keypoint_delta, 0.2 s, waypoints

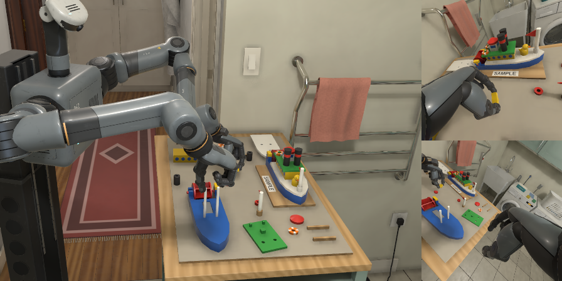R 29 561 943, -9 99 12, 93 4 37, 22, tips 17 20 123, 26 73 125, 6 44 75, -13 40 66. L 112 749 1388, 13 97 -21, -73 -5 -68, 13, tips 17 -25 123, 25 -64 125, 6 -45 65, -13 -41 58. Base. Camera 1711, 2 42 91, 100 -4 0

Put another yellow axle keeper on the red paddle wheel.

R500500501504500502496499498t500500500i500499500m500500499r500500500 L500500501510501509491499491t501493498i499507498m500500500r500500500 B500500454
